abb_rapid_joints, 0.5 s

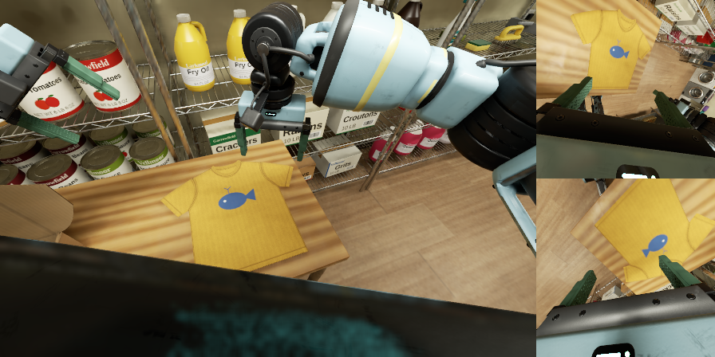R joints 107 4 -83 83 -85 98 -100, 430 49 1125, 0 0 -100, 0 100 0, 110. L joints 89 86 -50 117 114 -84 67, 375 364 1220, 32 -44 -84, 42 -73 54, 110. Torso joints 506. Base. Head 8 50. Camera 105 11 1426, 64 9 -77, 14 -99 0
T_ROB_R: MoveAbsJ [106.7,4.0,-83.1,83.1,-84.8,97.9,-100.2], vmax, fine, tool0;
T_ROB_R: g_MoveTo 110.0;
T_ROB_L: MoveAbsJ [89.0,86.2,-50.5,117.1,113.9,-84.0,66.5], vmax, fine, tool0;
T_ROB_L: g_MoveTo 110.0;
Set_torso [505.8];
Set_base [0.0,0.0,0.0];
Set_head [8.0,50.1];

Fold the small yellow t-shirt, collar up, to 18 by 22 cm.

T_ROB_R: MoveAbsJ [106.7,4.0,-83.1,83.2,-84.8,97.8,-100.1], vmax, fine, tool0;
T_ROB_L: MoveAbsJ [107.2,79.3,-65.9,120.7,111.7,-82.7,73.0], vmax, fine, tool0;
Set_base [-0.2,0.0,0.0];
